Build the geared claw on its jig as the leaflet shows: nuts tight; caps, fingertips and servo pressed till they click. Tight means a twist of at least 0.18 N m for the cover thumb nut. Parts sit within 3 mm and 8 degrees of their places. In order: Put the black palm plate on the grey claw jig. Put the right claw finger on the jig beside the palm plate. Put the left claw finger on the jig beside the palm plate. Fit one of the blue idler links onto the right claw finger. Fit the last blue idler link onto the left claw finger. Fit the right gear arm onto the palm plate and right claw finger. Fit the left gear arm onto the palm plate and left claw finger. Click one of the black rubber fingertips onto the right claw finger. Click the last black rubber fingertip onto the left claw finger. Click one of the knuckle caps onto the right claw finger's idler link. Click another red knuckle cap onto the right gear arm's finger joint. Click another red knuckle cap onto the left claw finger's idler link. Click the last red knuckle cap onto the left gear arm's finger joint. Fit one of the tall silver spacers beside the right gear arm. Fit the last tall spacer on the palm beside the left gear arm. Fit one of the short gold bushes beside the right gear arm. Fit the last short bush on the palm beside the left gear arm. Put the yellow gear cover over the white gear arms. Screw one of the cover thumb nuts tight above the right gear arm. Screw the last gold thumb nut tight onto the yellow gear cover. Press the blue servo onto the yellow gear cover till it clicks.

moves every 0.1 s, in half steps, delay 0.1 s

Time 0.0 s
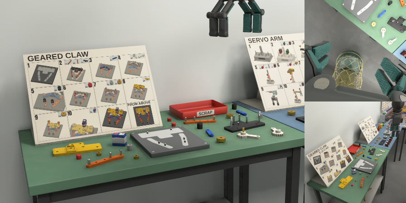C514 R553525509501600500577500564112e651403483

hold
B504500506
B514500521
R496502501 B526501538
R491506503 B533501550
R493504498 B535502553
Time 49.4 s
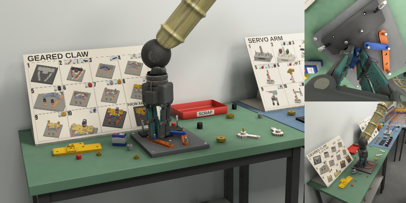C514 R504598550501600499587499451019e586454538

R522438500501496502500
R544452504500490500500
R571466512499486498500e563458522
R598476516499482498500e576456530
R612484515500482500500e584456530
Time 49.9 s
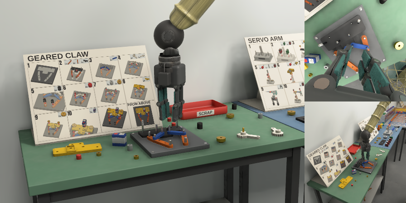C514 R519584552500600500592500460028e602440540

R619490515500482500500
R622500516499480498500
R621508517501480497500
R618518517501480497500e570482528
R609524515499482498500e565492531
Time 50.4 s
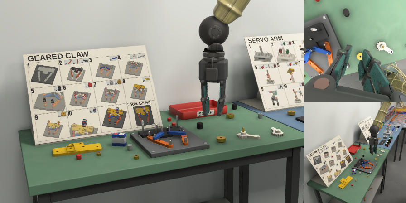C514 R552585557500600500597500477028e623431547

R591530513499484498500e546498524
R569532509501488497500e526504516
R542530505501492497500e508508512
R524526503502494499500
R510518500
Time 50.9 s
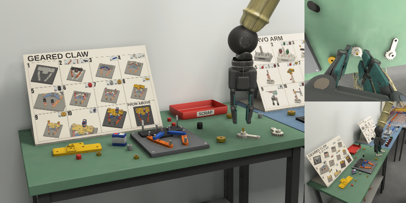C514 R568592559500600500599500487028e630432551

R502510499
hold
hold
hold
R501510497
R502522496
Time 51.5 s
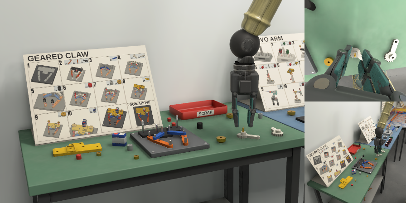C514 R569594559500600500599500488028e629432551

R501528497
R499526498
R499518498
R500510500
R500504500
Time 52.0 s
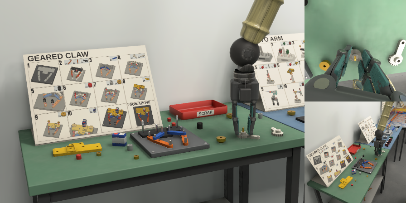C514 R569601558501600500599499488028e623436551

hold
hold
R499500498500500500472
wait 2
R500498500
hold
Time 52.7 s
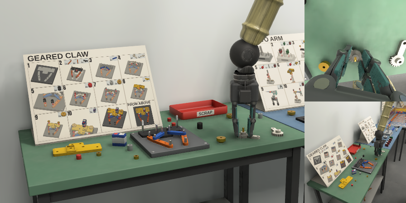C514 R569601558501600500599499488028e622436551

hold
hold
hold
hold
hold
R502486499
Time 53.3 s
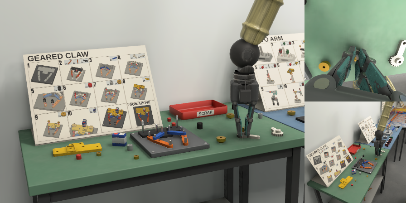C514 R569601558501600500599499488011e622436551

R497470499e531488506
R483458500500498500500e534488508
R463456503499496498500e521492503
R438456506499494498500
R418456507500494500500
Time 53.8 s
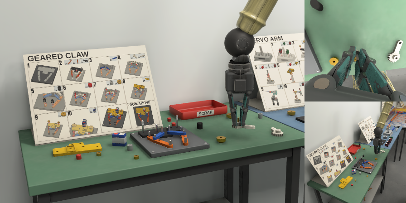C514 R563592559501600500600499490011e628433552

R406458508500492500500
R397462509498492501500e471522507
R392468508499492503500e464528508
R393474510501492502500e455530502
R396480508501492502500e448534499
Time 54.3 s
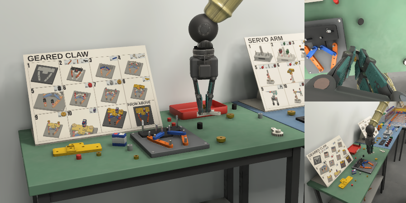C514 R536582562501600499600499498011e621438552

R399484508501494502500e447536497
R414494508501494502500
R431504506
R453512503501496502500
R472516502
